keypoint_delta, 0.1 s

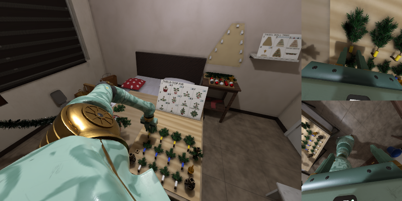R 384 188 -130, 0 100 0, 52 0 -85, 110. L -10 653 526, 1 100 -1, 92 -2 -38, 28. Base. Head 59 36. Camera 731, 0 59 81, 100 0 0

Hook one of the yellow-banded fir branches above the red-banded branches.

R500500500 L499501500501500501500500500 B500500500
